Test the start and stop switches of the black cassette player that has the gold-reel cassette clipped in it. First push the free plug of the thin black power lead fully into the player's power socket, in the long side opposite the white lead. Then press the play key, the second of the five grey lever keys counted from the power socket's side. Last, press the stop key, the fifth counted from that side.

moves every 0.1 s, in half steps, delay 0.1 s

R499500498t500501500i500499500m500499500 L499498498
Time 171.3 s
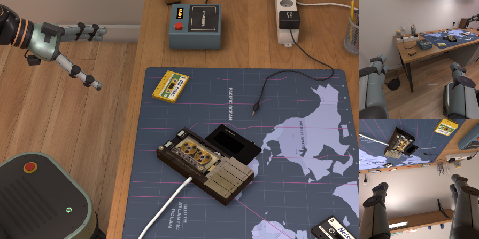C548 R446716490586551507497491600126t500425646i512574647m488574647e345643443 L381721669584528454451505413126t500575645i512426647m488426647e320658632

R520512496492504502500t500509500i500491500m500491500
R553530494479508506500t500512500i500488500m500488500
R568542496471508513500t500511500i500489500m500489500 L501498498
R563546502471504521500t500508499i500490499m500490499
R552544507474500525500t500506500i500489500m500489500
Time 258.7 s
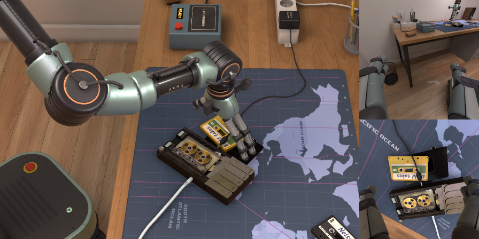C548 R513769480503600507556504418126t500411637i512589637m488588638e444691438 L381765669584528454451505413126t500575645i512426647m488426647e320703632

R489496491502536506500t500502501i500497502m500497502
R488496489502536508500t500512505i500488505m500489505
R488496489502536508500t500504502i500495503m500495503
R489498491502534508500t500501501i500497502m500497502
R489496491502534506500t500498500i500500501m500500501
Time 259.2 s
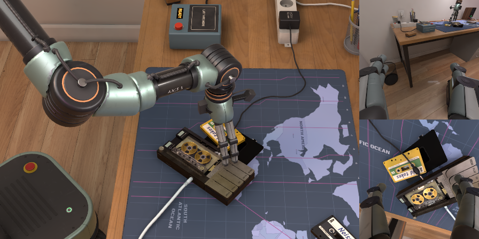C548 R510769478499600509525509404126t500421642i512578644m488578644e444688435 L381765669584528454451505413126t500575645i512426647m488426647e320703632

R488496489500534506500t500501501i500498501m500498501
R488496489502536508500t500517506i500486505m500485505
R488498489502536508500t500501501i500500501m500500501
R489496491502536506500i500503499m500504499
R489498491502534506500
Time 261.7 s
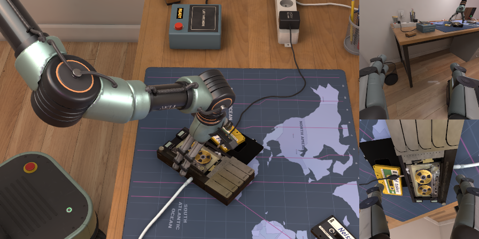C548 R502774471492598520428508431126t500418642i512580643m488581643e442681429 L381765669584528454451505413126t500575645i512426647m488426647e321703632

R498514501
R498508499
R498506499
hold
hold
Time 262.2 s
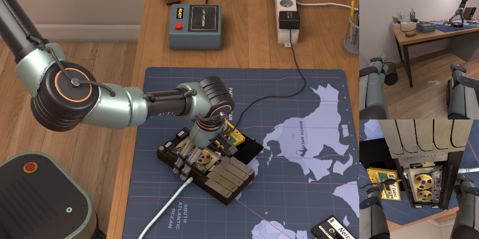C548 R502777471492598519428508431126t500418642i512580643m488581643e441685430 L381765669584528454451505413126t500575645i512426647m488426647e320703632

R498500499
hold
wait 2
R498500499
R497500497
R495500497
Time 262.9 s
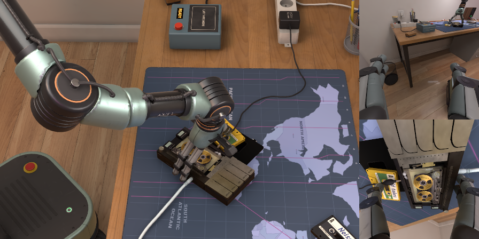C548 R502777471492598519428508431126t500418642i512580643m488581643e441685430 L381765669584528454451505413126t500575645i512426647m488426647e321703632

R494498495
R494498495
R496498495
R497498497
R497498497
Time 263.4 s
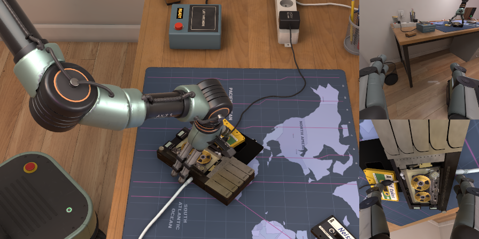C548 R501777470492598519428508431126t500418641i512580643m488581643e441684429 L381765669584528454451505413126t500575645i512426647m488426647e321703632

hold
Rt500501500
hold
Rt500501501
R498498499496498501500
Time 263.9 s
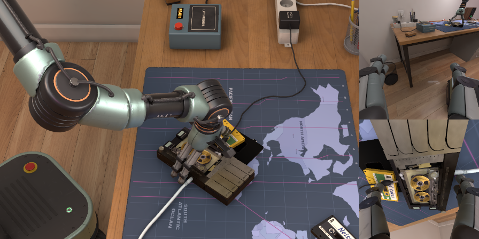C548 R501777470492598519428508431126t500418641i512580643m488581643e441684429 L381765669584528454451505413126t500575645i512426647m488426647e321703632

R498498499495498504500
R498500499497500503500
R496502499497502503500
R496502499497500503500t500502501
Rt500503501
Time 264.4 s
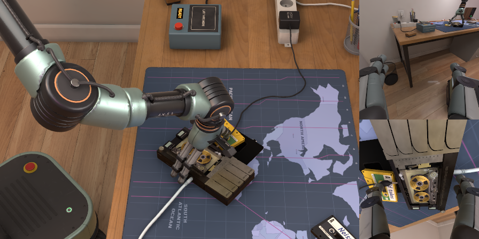C548 R501777470490598517428505431126t500416641i512580643m488581643e441686431 L381765669584528454451505413126t500575645i512426647m488426647e321703632

hold
Rt500504502
hold
Rt500504502
Rt500505502
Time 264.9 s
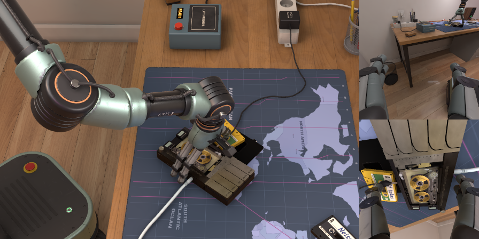C548 R501777470490598517429505430126t500417641i512580643m488581643e441686431 L381765669584528454451505413126t500575645i512426647m488426647e321703632

R498498499500500500500
R498496499503500497500
R498494499505500496500t500504502
R498492499505500496500
R498492499t500500501
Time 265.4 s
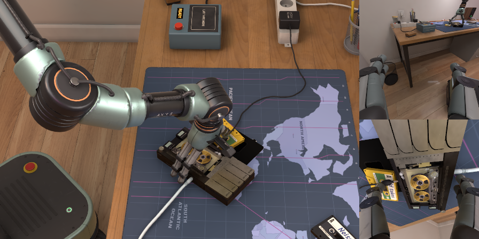C548 R501777470492598519429508430126t500421643i512580643m488581643e441682428 L382765669584528454451505413126t500575645i512426647m488426647e321703632

Rt500497499
hold
hold
Rt500503502i500496502m500496502
hold
Rt500501500i500501499m500499500
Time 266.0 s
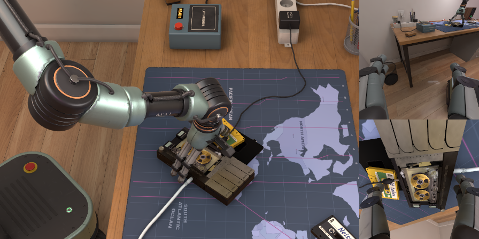C548 R501776470493598520429509430126t500420643i512579643m488579644e441682428 L381765669584528454451505413126t500575645i512426647m488426647e321703632

Rt500508503i500496502m500495502
Rt500501500i500499501m500499501
Rt500505502i500497502m500496502
Rt500497499i500500501m500501500
hold
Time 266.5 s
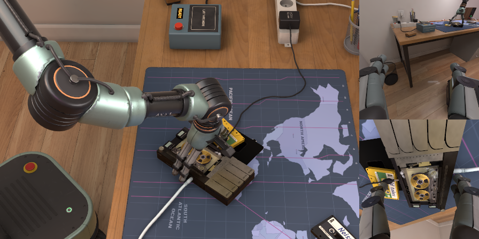C548 R501776470493598520429509430126t500425645i512576645m488575646e441682428 L381765669584528454451505413126t500575645i512426647m488426647e321703632

R500498500
R502496501
R503494503
R503494503
R503496503
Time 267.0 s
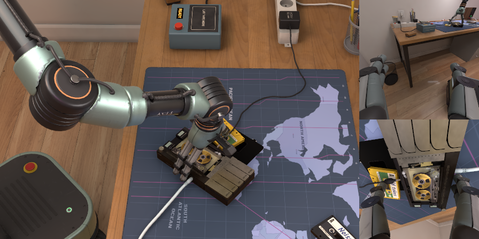C548 R502775470493598520429509430126t500422644i512577645m488576645e442682429 L381765669584528454451505413126t500575645i512426647m488426647e321703632

hold
hold
hold
R498500499498500501500
R498502499497500503500
R497500497497500503500
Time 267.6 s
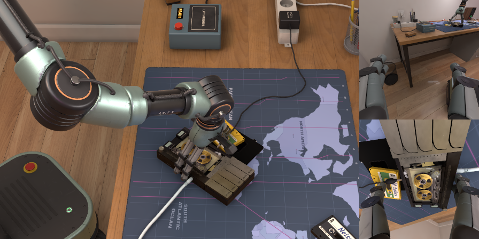C548 R502776471492598519429507430126t500422644i512577645m488577645e442684430 L381765669584528454451505413126t500575645i512426647m488426647e321703632

R497498497
R494498495
R494498495
hold
R497498497
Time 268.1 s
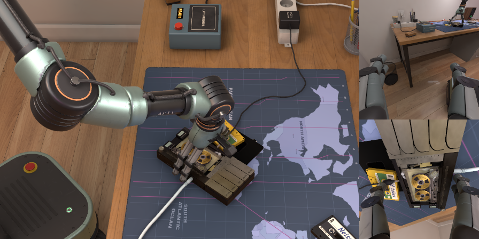C548 R502776470491598518429506430126t500422644i512577646m488577645e442684429 L381765669584528454451505413126t500575645i512426647m488426647e321703632

hold
hold
hold
R498498499
R497498497498500501500
R497500497
